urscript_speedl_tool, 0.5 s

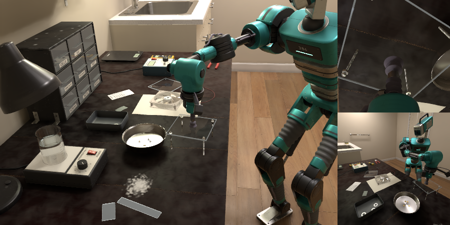R 51 528 865, 0 100 0, -94 0 -35, 0. Camera 625, -2 48 88, 100 5 0

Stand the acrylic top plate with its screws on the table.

speedl(in_tool([0.006, 0.000, 0.061, 0.00, 0.00, 0.00]), a=5)
rq_move(255)
